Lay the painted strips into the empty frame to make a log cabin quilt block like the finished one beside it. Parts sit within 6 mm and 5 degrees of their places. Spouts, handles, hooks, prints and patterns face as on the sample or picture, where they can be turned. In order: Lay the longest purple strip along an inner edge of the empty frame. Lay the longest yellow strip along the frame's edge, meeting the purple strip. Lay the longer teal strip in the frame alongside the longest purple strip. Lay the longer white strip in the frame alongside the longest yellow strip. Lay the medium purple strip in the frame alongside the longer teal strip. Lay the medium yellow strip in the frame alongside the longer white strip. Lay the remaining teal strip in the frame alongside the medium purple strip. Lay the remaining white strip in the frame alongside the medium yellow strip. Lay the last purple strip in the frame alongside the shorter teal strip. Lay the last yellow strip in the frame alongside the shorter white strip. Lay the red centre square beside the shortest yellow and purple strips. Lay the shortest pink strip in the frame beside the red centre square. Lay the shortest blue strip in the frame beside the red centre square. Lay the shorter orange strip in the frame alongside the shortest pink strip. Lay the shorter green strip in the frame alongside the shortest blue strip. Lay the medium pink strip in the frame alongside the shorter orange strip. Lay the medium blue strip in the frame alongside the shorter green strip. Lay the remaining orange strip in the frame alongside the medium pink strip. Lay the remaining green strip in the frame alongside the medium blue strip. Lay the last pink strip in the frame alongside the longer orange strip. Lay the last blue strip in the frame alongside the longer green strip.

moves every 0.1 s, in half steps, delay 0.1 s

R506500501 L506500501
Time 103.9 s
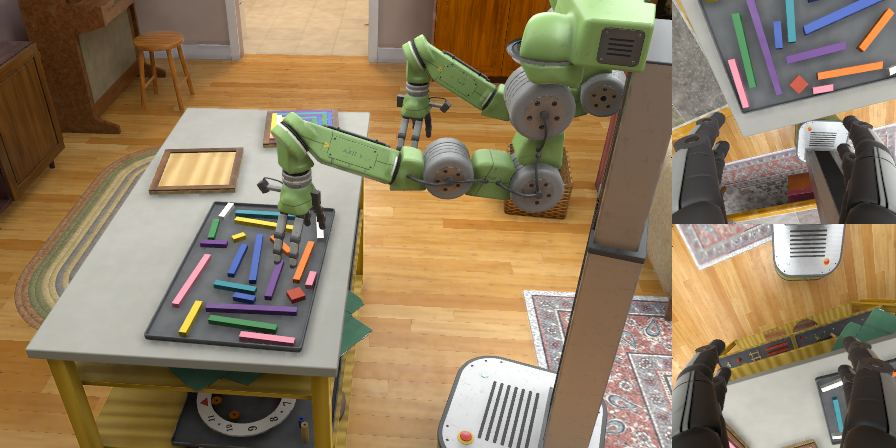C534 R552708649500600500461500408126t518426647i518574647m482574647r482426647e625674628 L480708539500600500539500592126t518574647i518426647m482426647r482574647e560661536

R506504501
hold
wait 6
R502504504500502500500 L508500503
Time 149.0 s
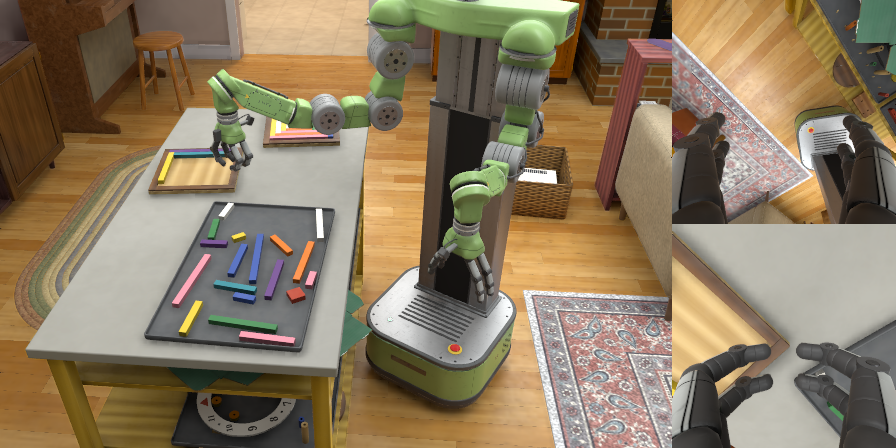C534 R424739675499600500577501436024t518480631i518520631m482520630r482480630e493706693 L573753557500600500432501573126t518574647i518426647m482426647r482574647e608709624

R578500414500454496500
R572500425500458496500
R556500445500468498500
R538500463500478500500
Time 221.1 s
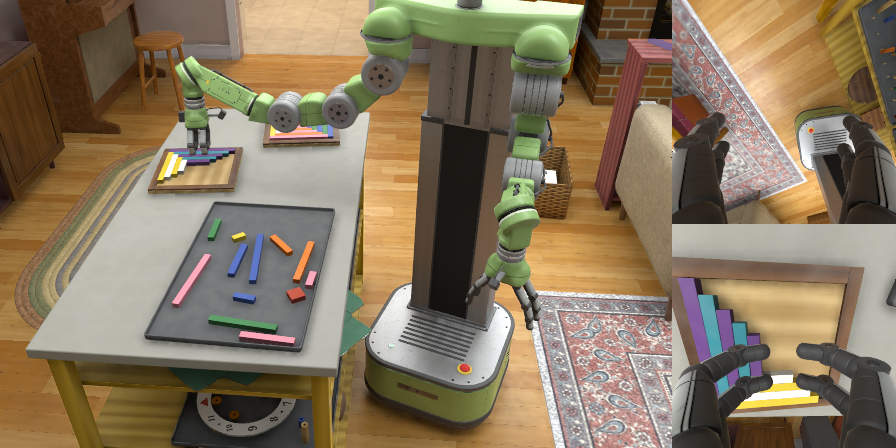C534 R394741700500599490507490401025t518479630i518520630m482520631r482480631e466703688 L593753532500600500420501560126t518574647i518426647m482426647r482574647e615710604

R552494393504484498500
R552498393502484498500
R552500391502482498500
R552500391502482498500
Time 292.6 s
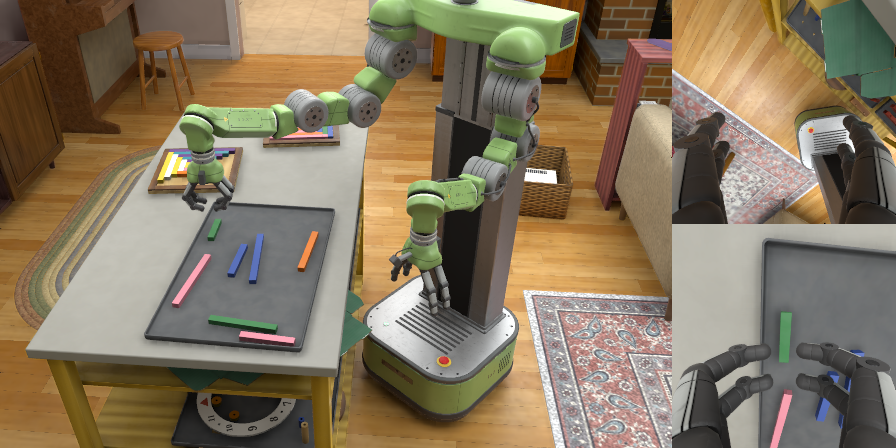C534 R414740621500600500600500498024t518480631i518520631m482520630r482480630e480688662 L548753549500600500445500584126t518574647i518426647m482426647r482574647e593712608

R504542502500508500500
R504558502500508500500
R504560502500508500500
R504552502
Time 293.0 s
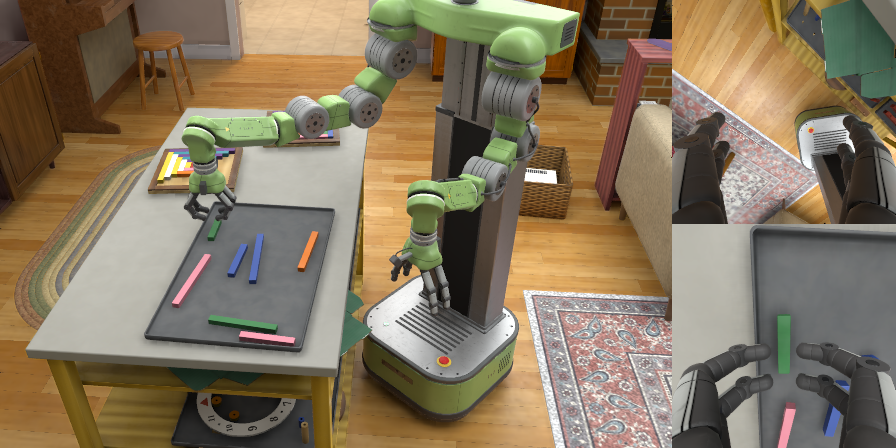C534 R415749621500600500600500493024t518480631i518520631m482520630r482480630e480693662 L548753549500600500445500584126t518574647i518426647m482426647r482574647e593712608

R502540502
R502528502
R502518502500502500500
R502508502
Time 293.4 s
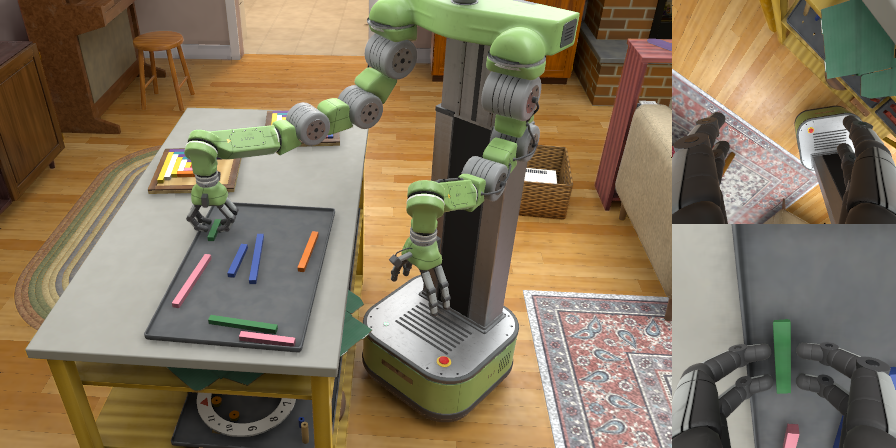C534 R415757621500600500600500491024t518480631i518520631m482520630r482480630e480698662 L548753549500600500445500584126t518574647i518426647m482426647r482574647e593712608

R502502502
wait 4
R502498502
hold
hold
Rt500506500i500495500m500495500r500505500
R502498502
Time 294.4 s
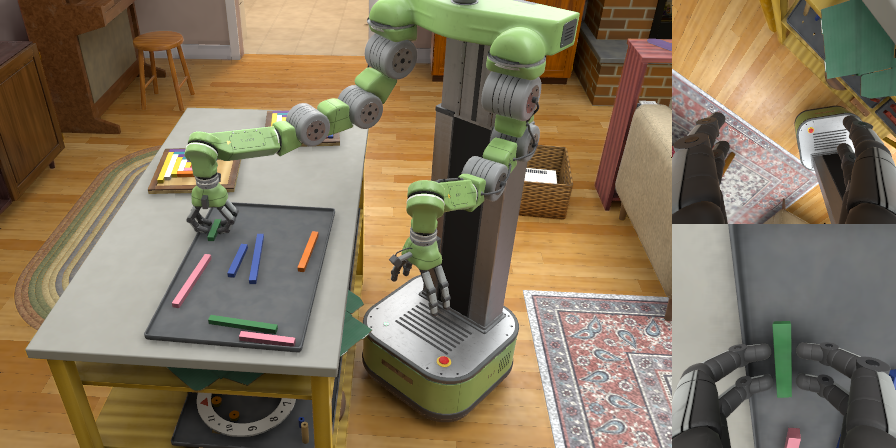C534 R415758621500600500600500490024t518480631i518520631m482520630r482480630e480699662 L548753549500600500445500584126t518574647i518426647m482426647r482574647e593712608

Ri500495500m500495500r500505500
Rt500503500i500495500m500495500r500505500
Rt500498500i500499500m500495500r500505500
Rt500499499i500498498m500499499r500501499
Rt500501498i500495497m500496497r500504497
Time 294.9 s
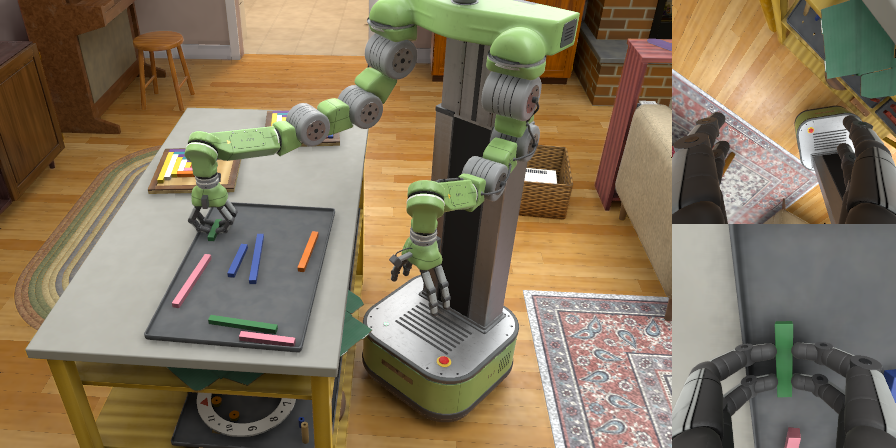C534 R415758622500600500600500490014t518485631i518515632m482515631r482485631e480699662 L548753549500600500445500584126t518574647i518426647m482426647r482574647e593712608

Ri500494497m500495497r500505497
R502490502
R502476502t500502499r500505498
R501458508i500495498m500495498r500506497
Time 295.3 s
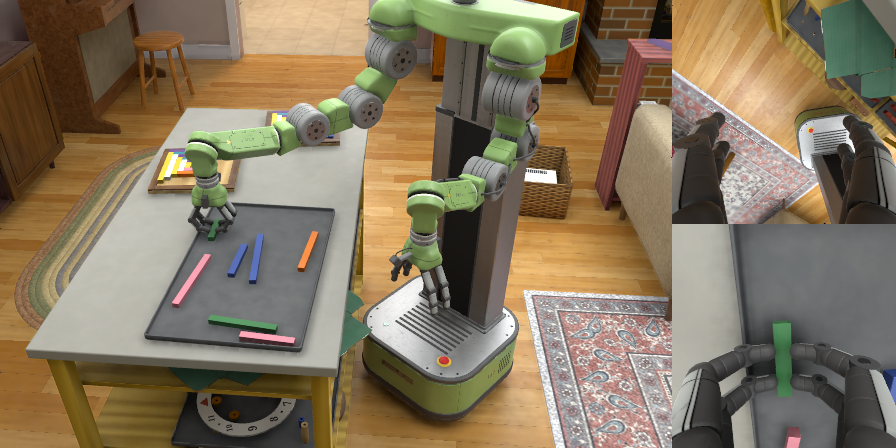C534 R415757622500600500600500490012t518485630i518513630m482514630r482485630e480698662 L548753549500600500445500584126t518574647i518426647m482426647r482574647e593712608

R498444518t500503498i500494497m500494497r500507496
R494438537500498500500t500504498r500508496
R489442564i500493496m500493496
R485452592500496500500
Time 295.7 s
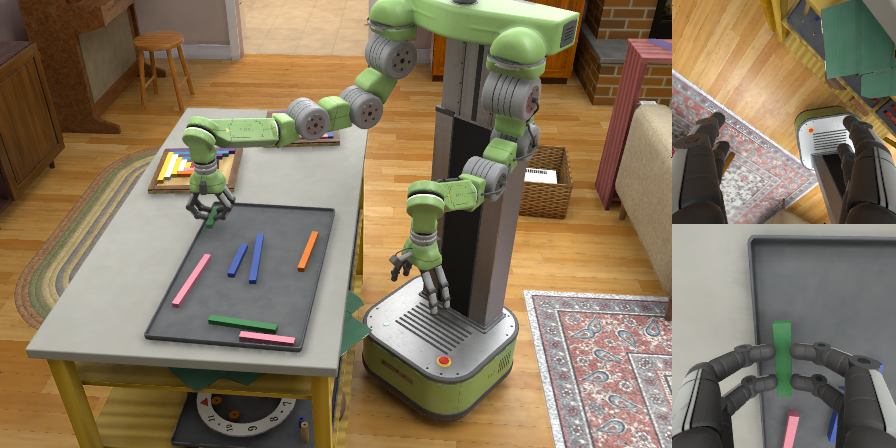C534 R414747625500600500600500491012t518485630i518513630m482514630r482486630e480694664 L548753549500600500445500584126t518574647i518426647m482426647r482574647e593712608

R481466615500496500500
R479478627500496500500
R478490634502496498500
R478496634502494498500
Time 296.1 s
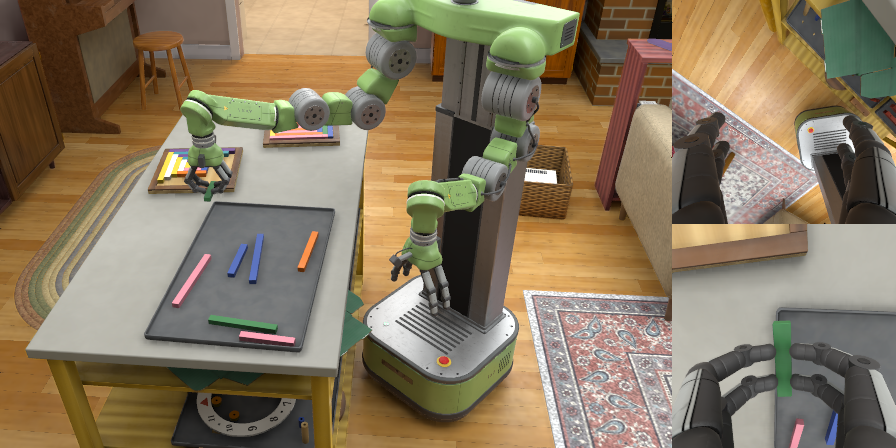C534 R410740647499600499600501493012t518485630i518513630m482514630r482485630e481693675 L548753549500600500445500584126t518574647i518426647m482426647r482574647e593712608

R475498632502494500500
R477500632
R477498632500496500500
R479498625500494500500
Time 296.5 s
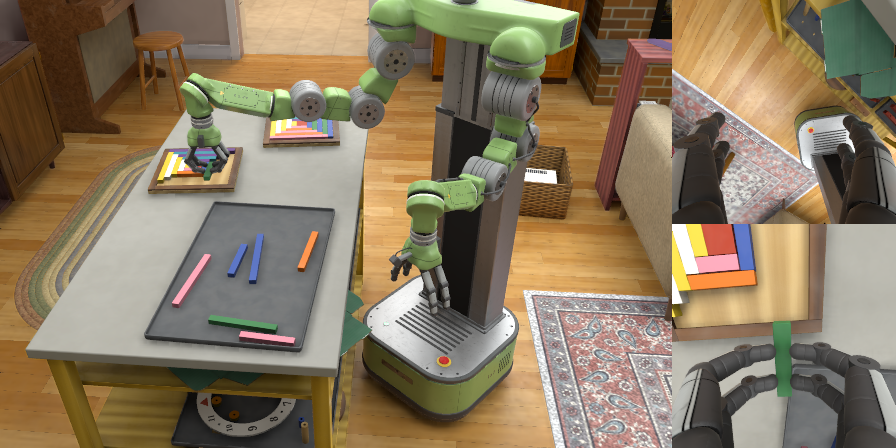C534 R405740675500600500600500497012t518485630i518513630m482514630r482485630e479692688 L548753549500600500445500584126t518574647i518426647m482426647r482574647e593712608

R481498615
R485498594502498502500
R490498568502498502500
R495496539
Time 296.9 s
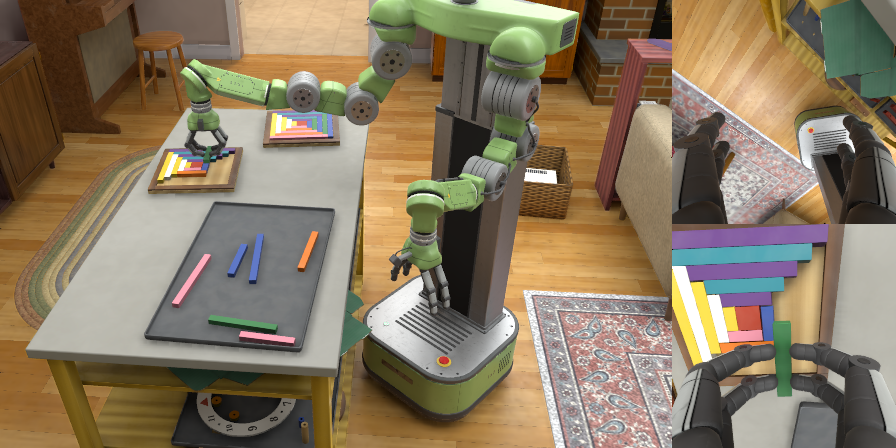C534 R400740699500600499600500500012t518485630i518513630m482514630r482485630e476690699 L548753549500600499445501584126t518574647i518426647m482426647r482574647e593712608

R500498516
hold
hold
hold
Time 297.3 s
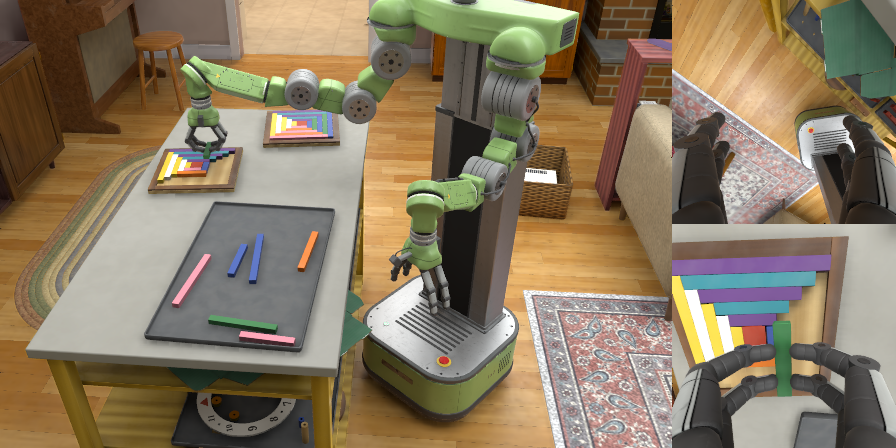C534 R399740704500600500600500501012t518485630i518513630m482514630r482485630e476690701 L548753549500600499445501584126t518574647i518426647m482426647r482574647e593712608

hold
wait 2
R504496498
hold
hold
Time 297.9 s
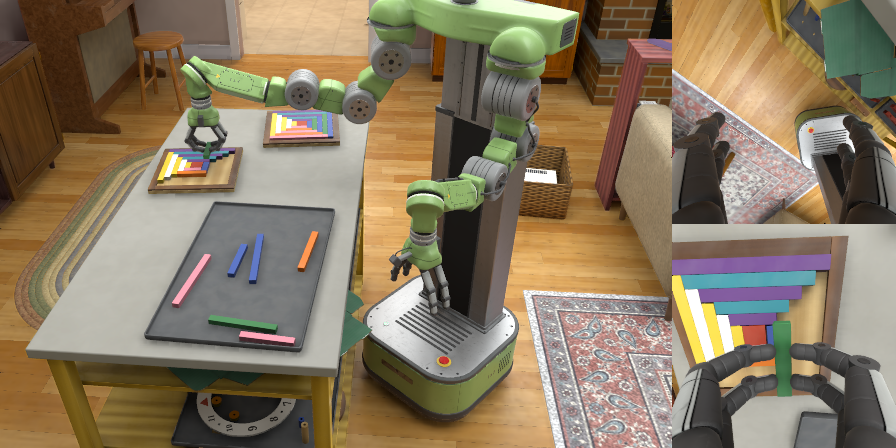C534 R399740704500600500600500501012t518485630i518513630m482514630r482485630e476690701 L548753549500600499445501584126t518574647i518426647m482426647r482574647e593712608

hold
R506520499
R508540497
R510550497
R506544497
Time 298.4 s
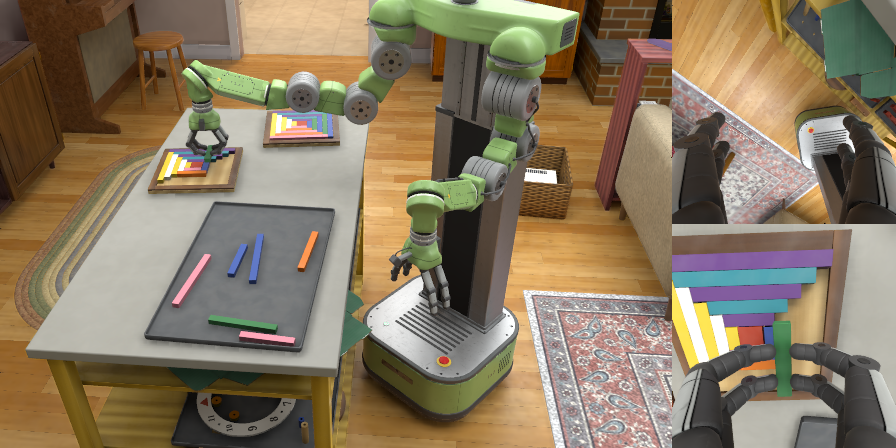C534 R400744703500600500600500500012t518485630i518513630m482514630r482485630e476692701 L548753549500600499445501584126t518574647i518426647m482426647r482574647e593712608

R506540497
R504530500
R502520502
R500510504
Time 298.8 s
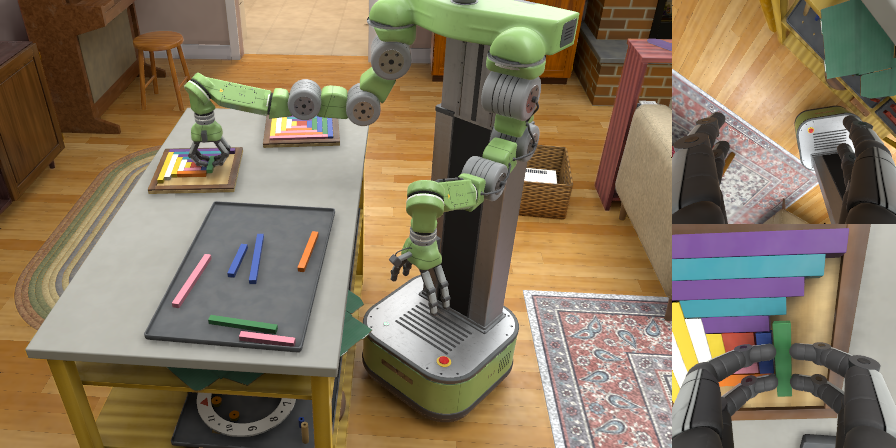C534 R400753703500600500600500501012t518485630i518513630m482514630r482485630e477698700 L548753549500600499445501584126t518574647i518426647m482426647r482574647e593712608

R496504504
R497500506
hold
hold
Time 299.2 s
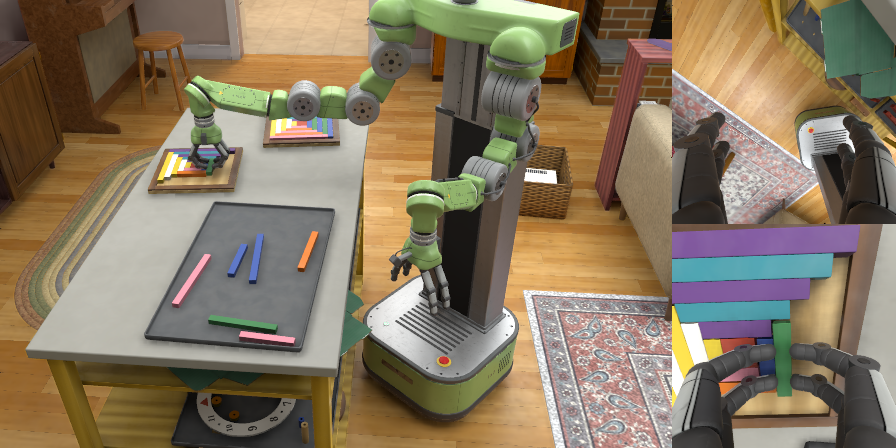C534 R400754704500600500600500501012t518485630i518513630m482514630r482485630e477698701 L548753549500600499445501584126t518574647i518426647m482426647r482574647e593712608

hold
R502498500t500502499i500496498m500497499r500504498
R502500500t500501500i500499500m500499500r500501500
R502498500t500499500i500501500m500501500r500499500
R502494500t500498500i500502500m500502500r500498500
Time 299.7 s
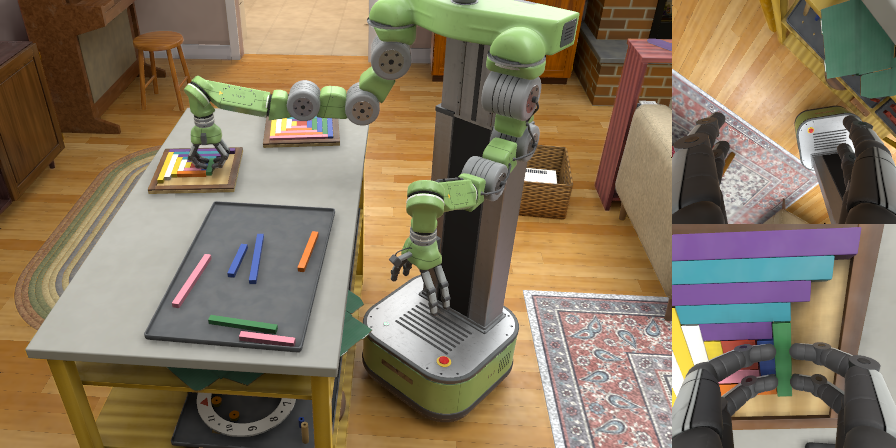C534 R399755704500600500600500501012t518485630i518513630m482514630r482485630e477698701 L548753549500600499445501584126t518574647i518426647m482426647r482574647e593712608

R502482500t500497500i500503500m500503500r500497500
R504470498t500495500i500506500m500505500r500495500
R503458490500496500500m500505500
R503452477500490500500
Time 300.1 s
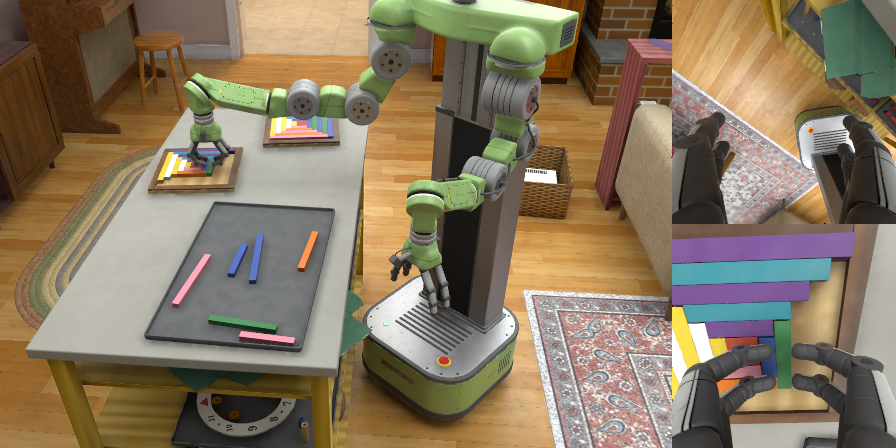C534 R399752704500600500600500501018t518482630i518516630m482517630r482483630e476697701 L548753549500600499445501584126t518574647i518426647m482426647r482574647e593712608

R503452455500478500500
R504458433500466500500
R503466407500454500500e493484457
R501476391500446500500e490488449
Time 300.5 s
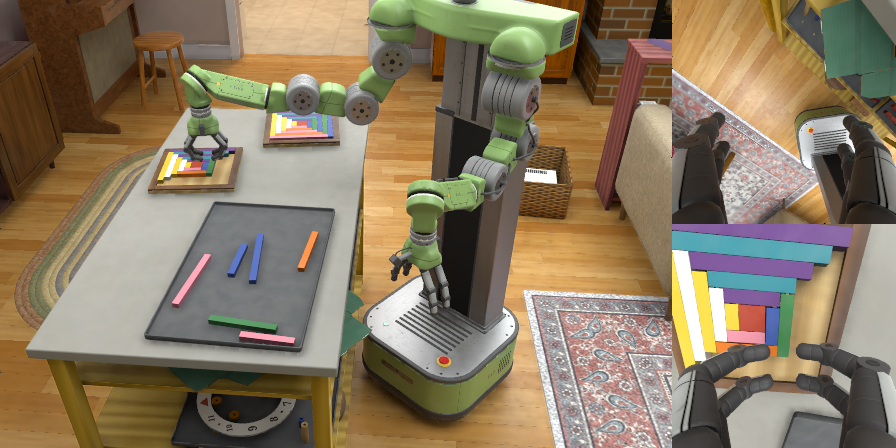C534 R400743695500600500599500515024t518479630i518520630m482520630r482480631e476692697 L548753549500600499445501584126t518574647i518426647m482426647r482574647e593712608

R502486381500442500500
R502492383500442500500
R503498391498446500500e488496447 Le500498498
R503498405498452500500e490496453
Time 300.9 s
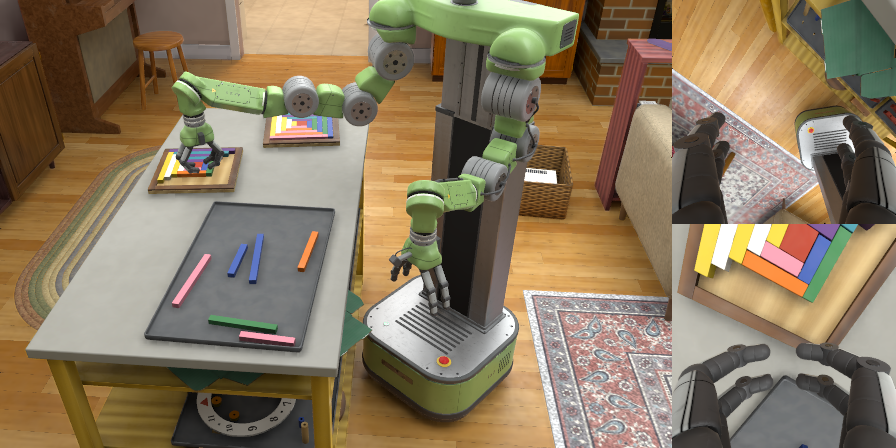C534 R399740672500600501585500553025t518479630i518520630m482520630r482480631e474689686 L548753549500600499445501584126t518574647i518426647m482426647r482574647e593712608

R503498427498464500500e494494462
R502496451500476500500e495490474
R503498475500488500500e498496486
Re500500496
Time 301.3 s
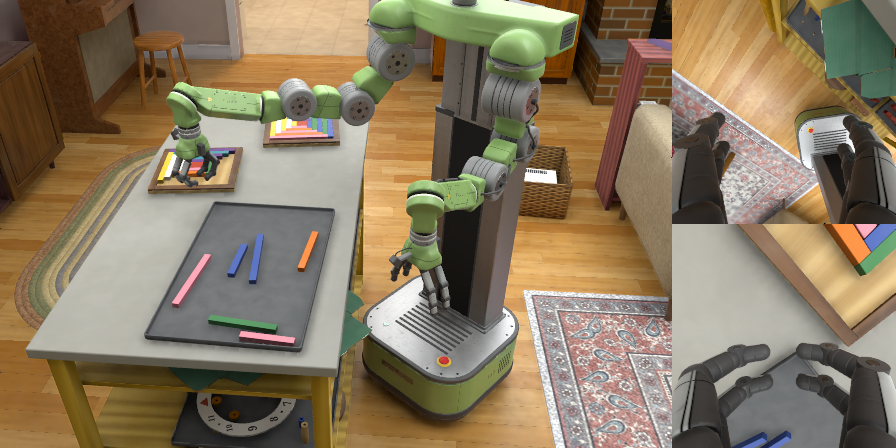C534 R399740655500600501567499574025t518479630i518520630m482520630r482480631e472687678 L548753549500600500445501584126t518574647i518426647m482426647r482574647e593712608

hold
R502498502498500500500
hold
hold
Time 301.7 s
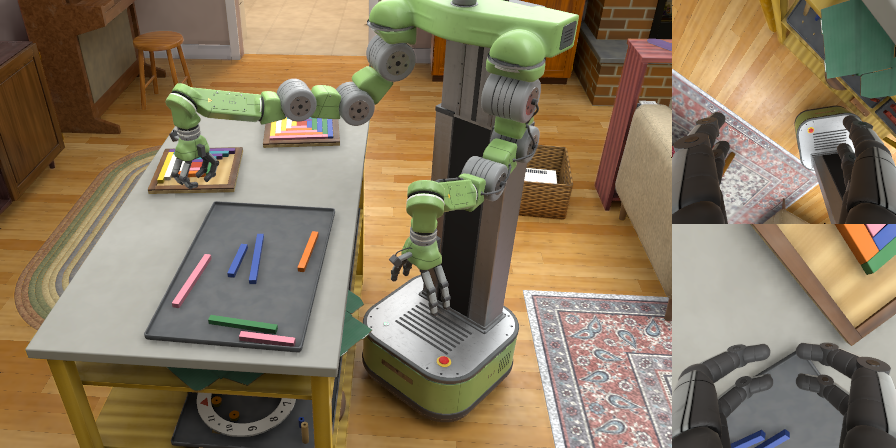C534 R399740654500600500566500575025t518479630i518520630m482520630r482480631e472687677 L548753549500600499445501584126t518574647i518426647m482426647r482574647e593712608

B500501501
B503504508
B509512520
B515521535
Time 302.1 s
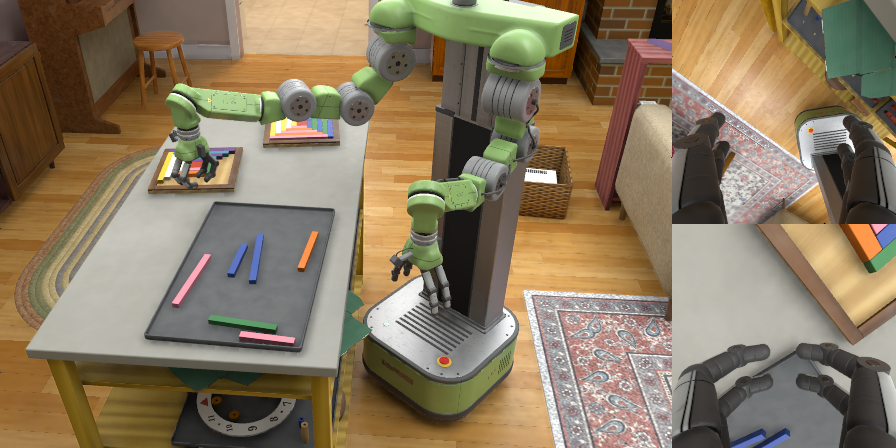C534 R400740653500600499565500576025t518479630i518520630m482520630r482480631e473687676 L549752548500600499445501583126t518574647i518426647m482426647r482574647e593712607

R505498491 B521530549
R507496491502500502500 B525537561
B528542569
R504496502 B529545574
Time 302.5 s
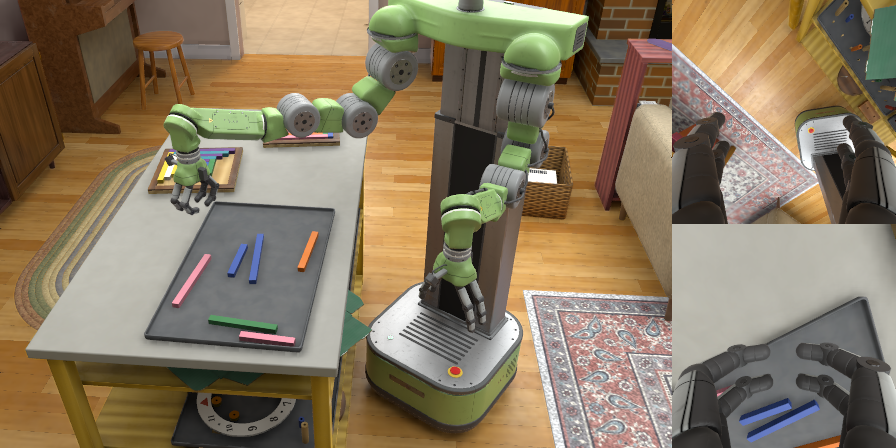C534 R407740614500600500555500584025t518479630i518520630m482520630r482480631e476687647 L568753530500600499434501575126t518574647i518426647m482426647r482574647e605712595

B530546576
B529545575
B527542570
B524537561
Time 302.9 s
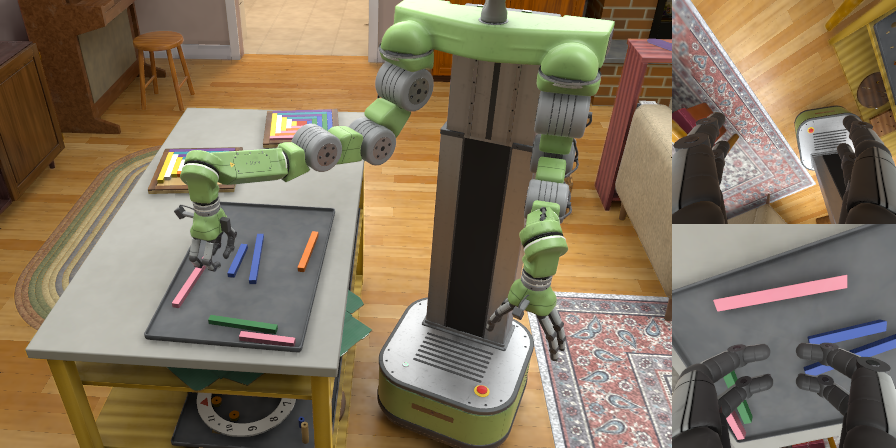C534 R430740555500600500535500594025t518479630i518520630m482520630r482480631e491687602 L606753507500600500420500559126t518574647i518426647m482426647r482574647e628712579

B521531550
B516523538
B510514523
B503505509
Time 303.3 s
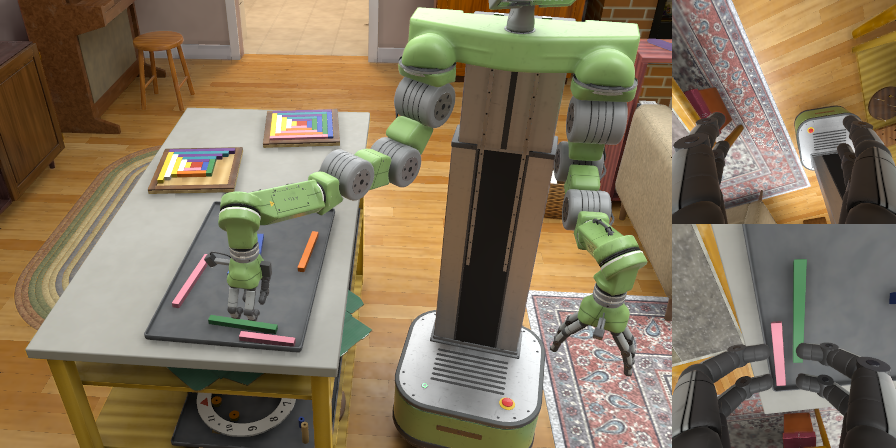C534 R455739516500600500521500598025t518479630i518520630m482520630r482480631e507687573 L635753496500600500411500546126t518574647i518426647m482426647r482574647e645712571

hold
hold
hold
hold
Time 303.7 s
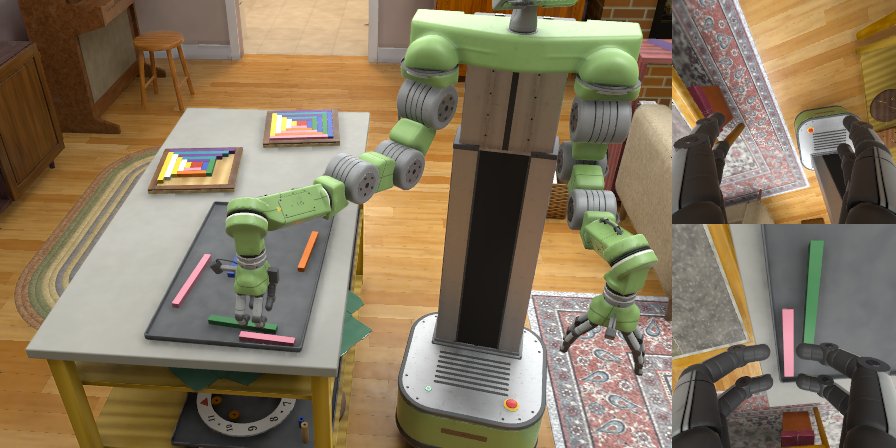C534 R456739514500600500519500598025t518479630i518520630m482520630r482480631e508687570 L638752497500600499411501545126t518574647i518426647m482426647r482574647e647712570

hold
hold
hold
hold
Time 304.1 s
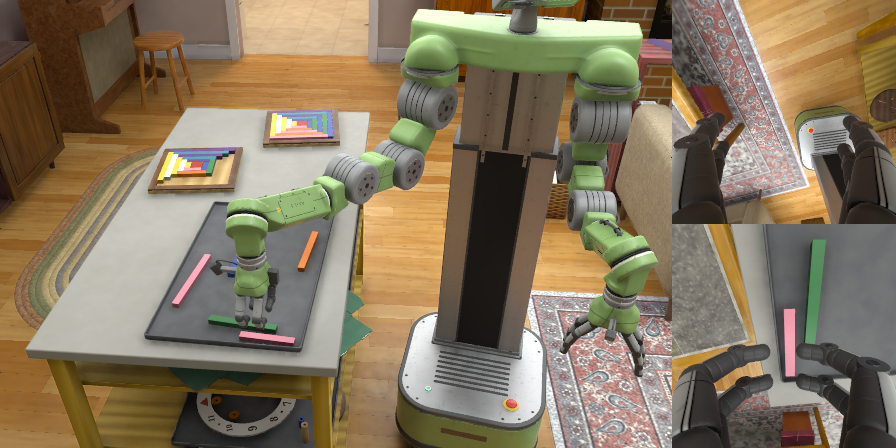C534 R457740513500600500519500598025t518479630i518520630m482520630r482480631e508687570 L638753496500600500411500545126t518574647i518426647m482426647r482574647e647712570

R497520506502500500500
R495544509
R493560511504500500500
R495560511
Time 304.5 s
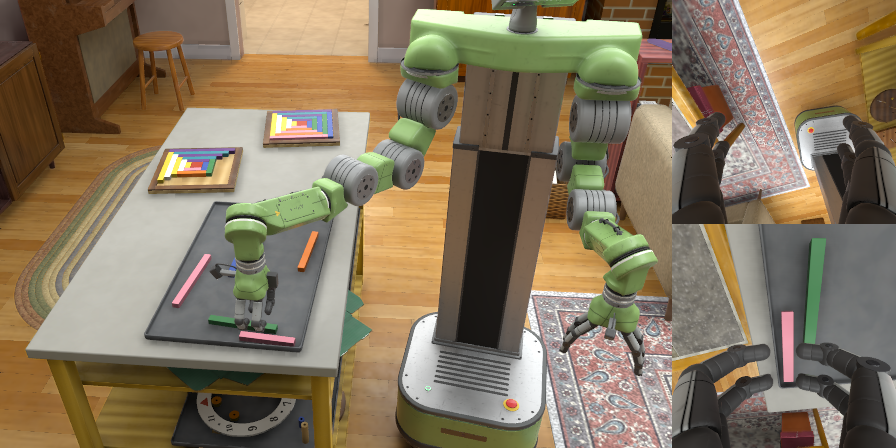C534 R456744514500600501519499598025t518479630i518520630m482520630r482480631e508689570 L638753496500600500411501545126t518574647i518426647m482426647r482574647e647712570

R497550506502500500500
R501540506
R500526504
R502518504
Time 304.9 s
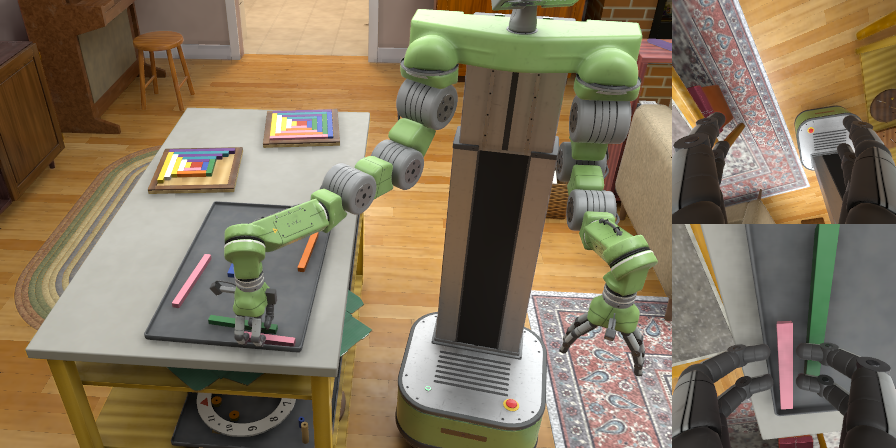C534 R455755515501600503519497598025t518479630i518520630m482520630r482480631e507694570 L638753496500600500411501545126t518574647i518426647m482426647r482574647e647712570

R502508502
hold
Rt500500501
hold
Rt500503501i500498501m500498501r500502501
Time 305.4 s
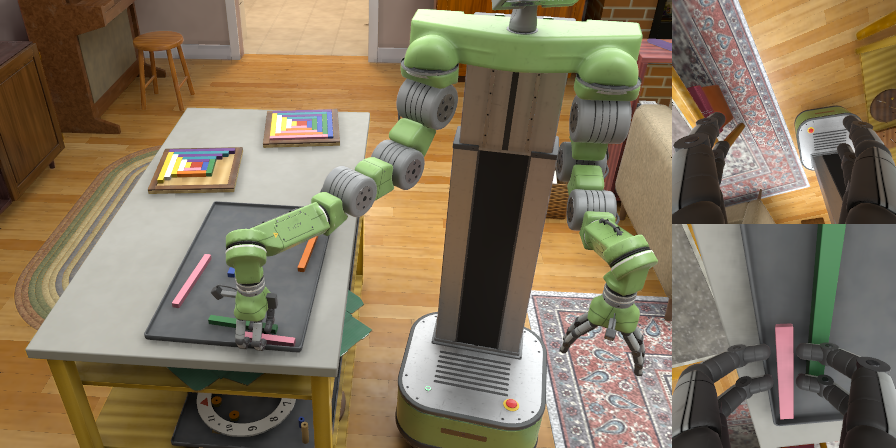C534 R455758515501600503519497598024t518480630i518520630m482520630r482480630e507696570 L638753496500600500411501545126t518574647i518426647m482426647r482574647e647712570

Rt500505500i500496500m500496500r500504500
Ri500495500m500495500r500505500
Rt500504500i500495500m500495500r500505500
Ri500495500m500495500r500504500
Rt500502500i500495500m500495500r500504500
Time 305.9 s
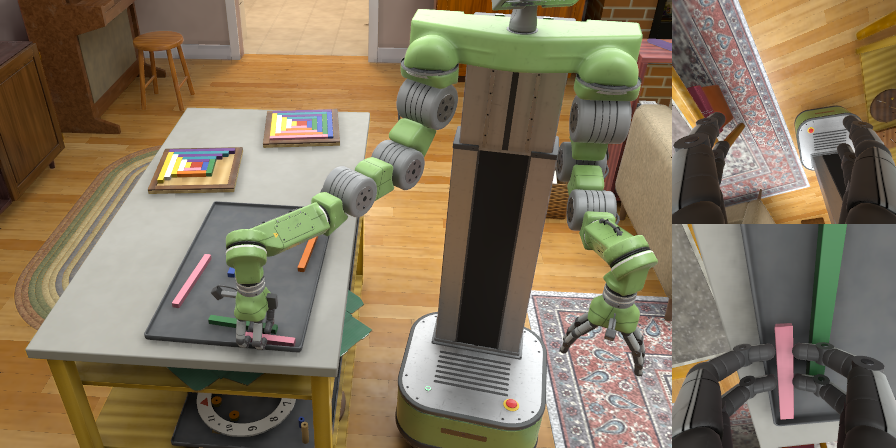C534 R455758515501600503519497598015t518485630i518515630m482516630r482485630e507696570 L638753496500600500411501545126t518574647i518426647m482426647r482574647e647712570

Rt500499500i500499500m500499500r500501500
Rt500501499i500496498m500496498r500504498
R502498502t500502498i500495497m500495497r500505497
R502484502
R500468502r500505497
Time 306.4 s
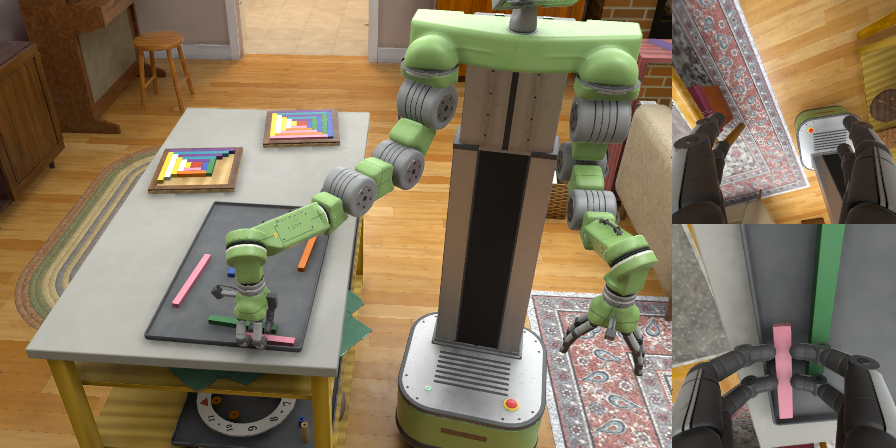C534 R455757516501600503519497598012t518485630i518513631m482514631r482486630e507696570 L638753496500600500411501545126t518574647i518426647m482426647r482574647e647712570

R498448504500506500500i500495497m500495497r500506497
R497438508500514500500t500503498i500494496m500494496r500507496
R493438513500528500500i500493496m500493496r500508496
R490446519500542500500
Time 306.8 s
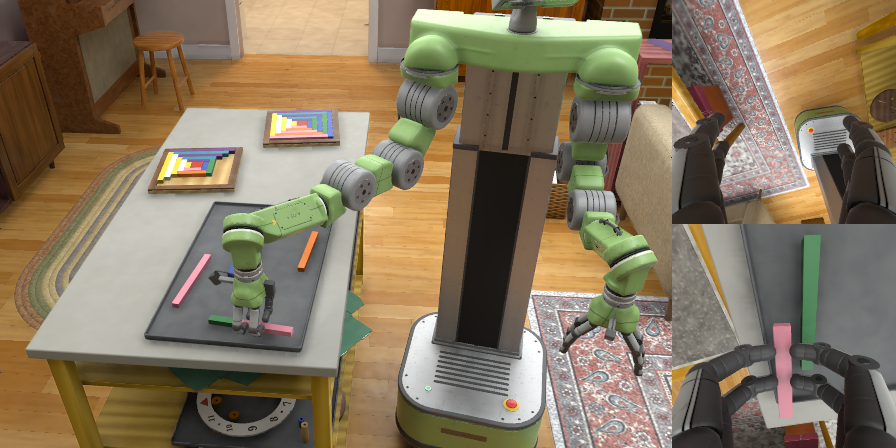C534 R454747516501600503526497597012t518485630i518513630m482514630r482486630e507692570 L638753496500600500411501545126t518574647i518426647m482426647r482574647e647712570

R483458526500558500500
R479472529500568500500
R477484531500574500500
R477494531500574500500
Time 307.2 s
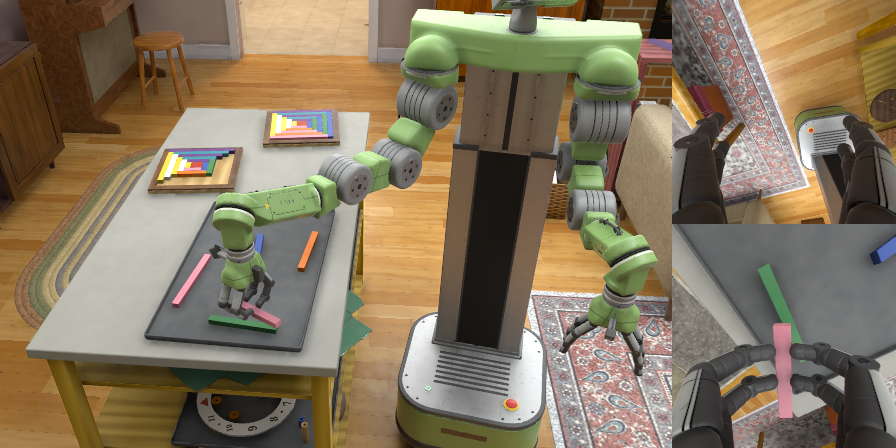C534 R450740521502600502564498577012t518485630i518513630m482514630r482486630e505689573 L638753496500600500411501545126t518574647i518426647m482426647r482574647e647712570

R477498531500574500500
R476498533500574502500
R474498531500574502500
R474498533500574500500
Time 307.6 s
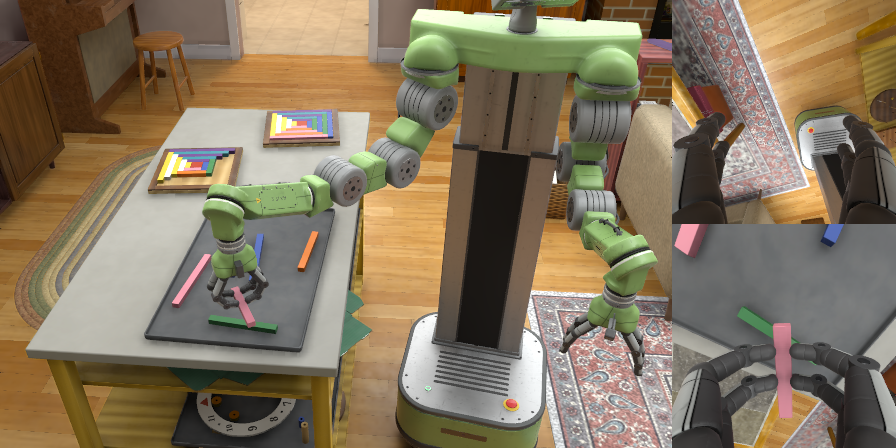C534 R445740528502600501594498533012t518485630i518513630m482514630r482486630e502692576 L638753496500600500411501545126t518574647i518426647m482426647r482574647e647712570

R474496531500572500500
R474498533500572502500
R474498533500574502500
R472498536500574502500
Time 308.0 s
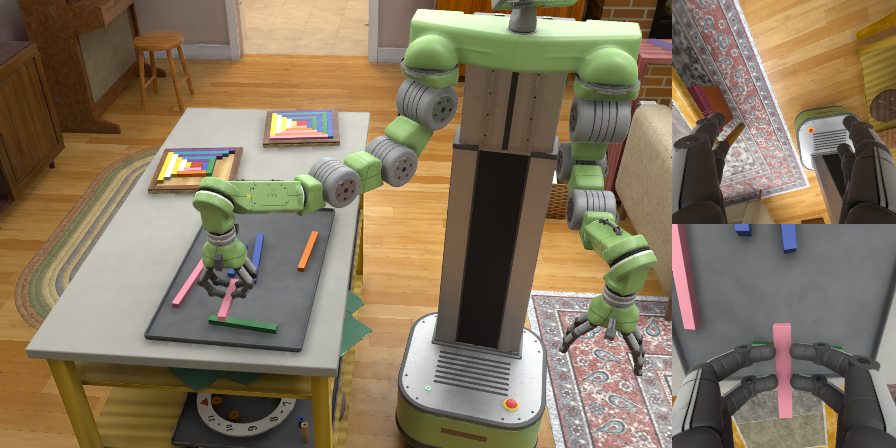C534 R439740534501600500598499481012t518485630i518513630m482514630r482486630e499695579 L638753496500600500411501545126t518574647i518426647m482426647r482574647e647712570

R474496535500574502500r500509495
R474498535500574500500
R476498533500568500500
R479498531502560502500
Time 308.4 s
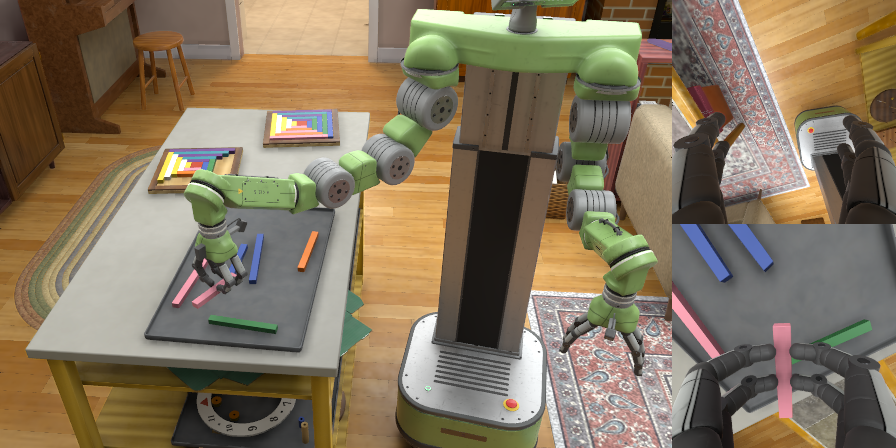C534 R432740541501600499575499433012t518485630i518513630m482514630r482486630e495697582 L638753496500600500411501545126t518574647i518426647m482426647r482574647e647712570

R486496522502546502500
R492498517500532500500
R495498511500516500500
hold
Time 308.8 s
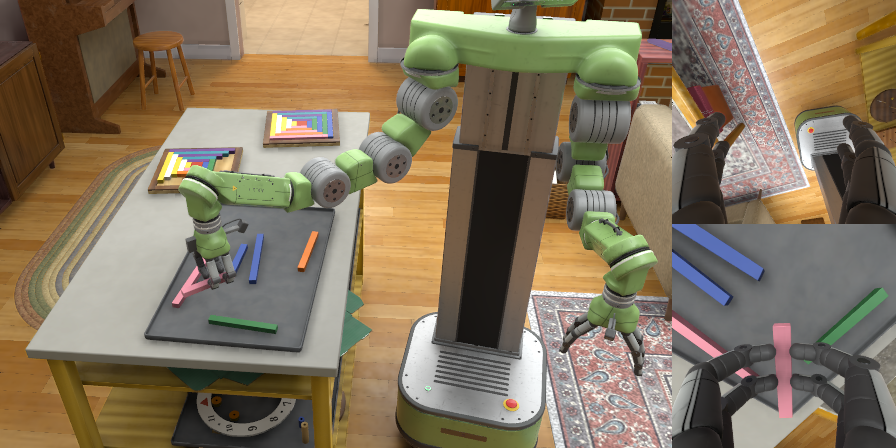C534 R429740545500600500551500414012t518485630i518513630m482514630r482486630e493698584 L638753496500600500411501545126t518574647i518426647m482426647r482574647e647712570

hold
hold
B499498497
B495493487
B489485472
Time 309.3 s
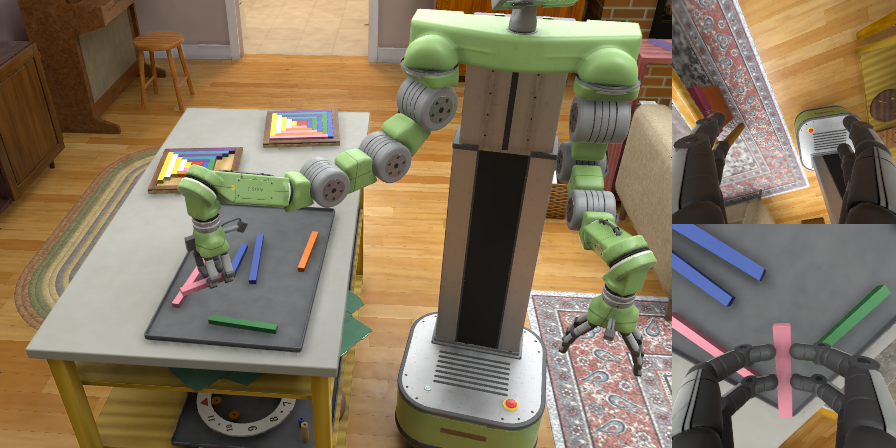C534 R428740547500600500550500414012t518485630i518513630m482514630r482486630e492698584 L637753496500600500411500546126t518574647i518426647m482426647r482574647e647712570

R499498506 B482476457
B477469444
B472464434
B469461428
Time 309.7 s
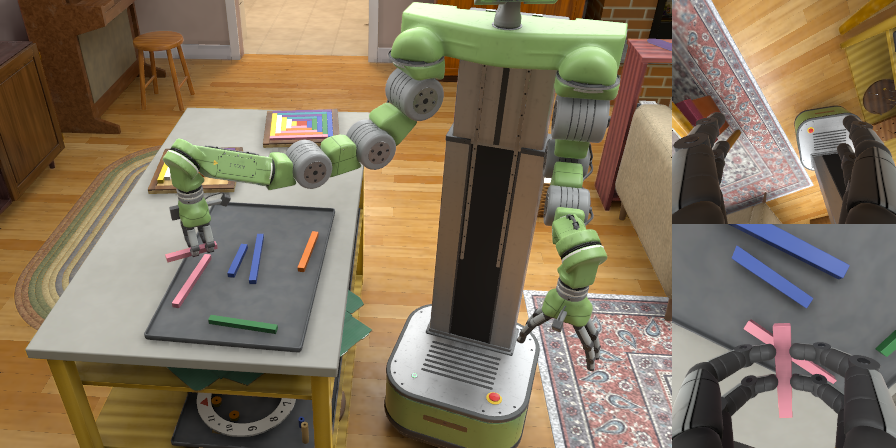C534 R412740582500600501538501408012t518485630i518513630m482514630r482486630e482698606 L612753504500600500418500557126t518574647i518426647m482426647r482574647e634712575

R504498502498500500500 B468460425
B469461425
R506494499 B470463428
B472465435
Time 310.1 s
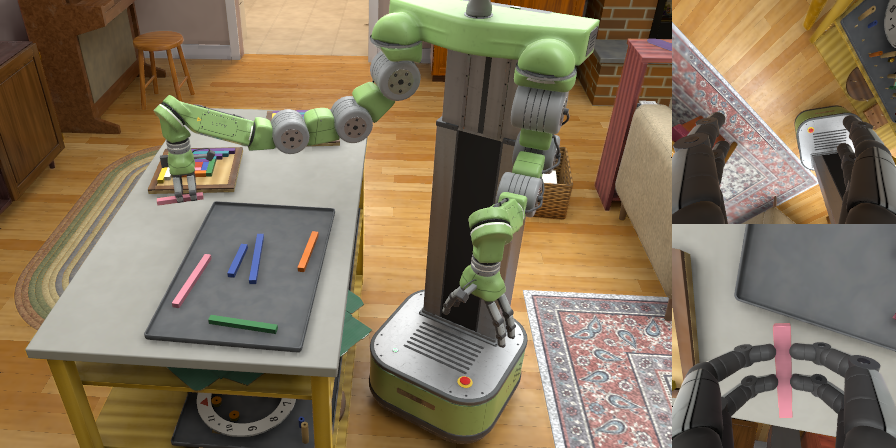C534 R395740643500600499518499402012t518485630i518513630m482514630r482486630e469698651 L573753524501600499432501573126t518574647i518426647m482426647r482574647e611712588

B477470444
B482477456
B488485471
Rt500503499i500494497r500510494 B495492486
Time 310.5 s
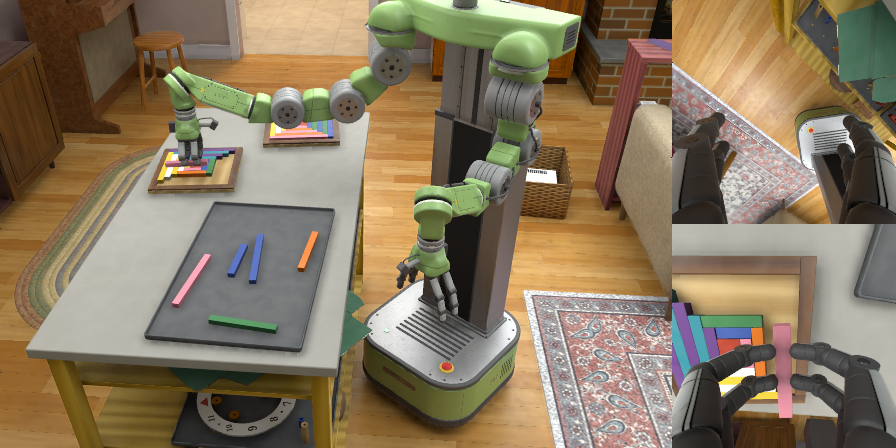C534 R391740688500600499503499400012t518485630i518513630m482514630r482486630e466698687 L549752543501600499444501583126t518574647i518426647m482426647r482574647e595712601

hold
hold
hold
hold
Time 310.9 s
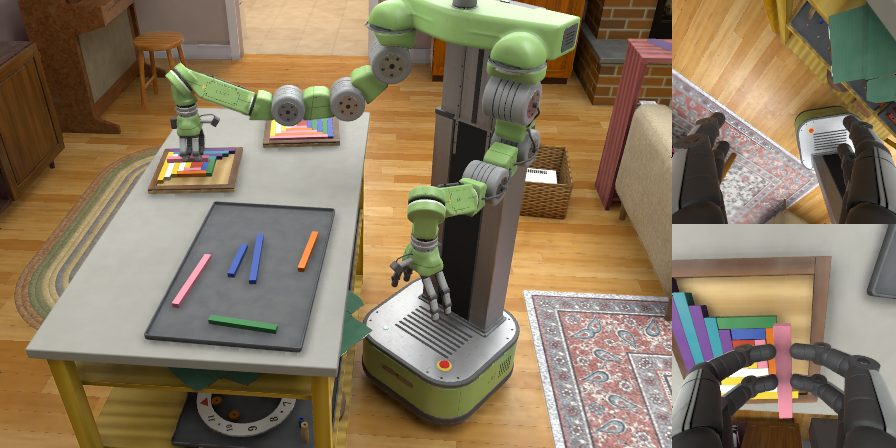C534 R391740690500600500501500400012t518485630i518513630m482514630r482486630e466698692 L548753543500600500445500583126t518574647i518426647m482426647r482574647e592712603

hold
hold
hold
hold
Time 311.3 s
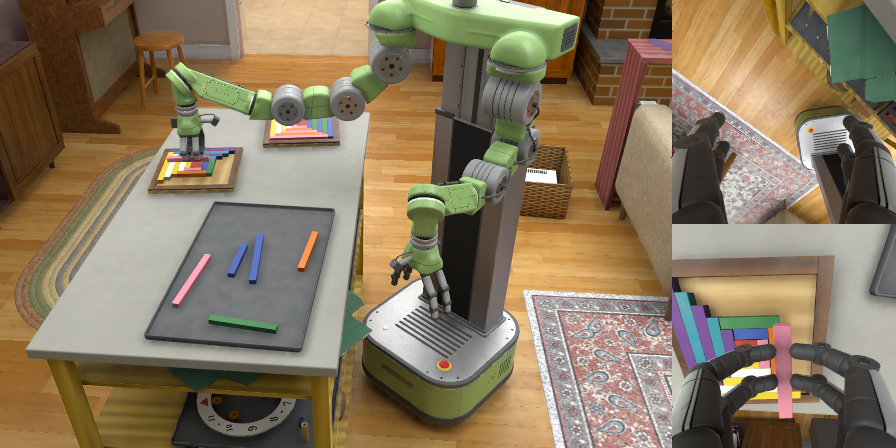C534 R391740691500600499501499400012t518485630i518513630m482514630r482486630e465698693 L547753544500600499445501584126t518574647i518426647m482426647r482574647e593712603

hold
hold
R506518497
R507538493
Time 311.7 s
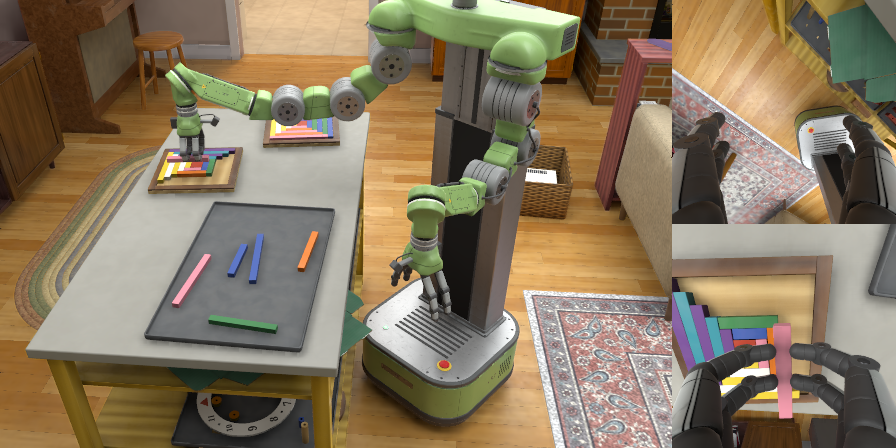C534 R391740691500600500501500400012t518485630i518513630m482514630r482486630e465698693 L548753544500600500445501584126t518574647i518426647m482426647r482574647e592712603

R509550491500502500500
R505544493
R505538495
R504530500
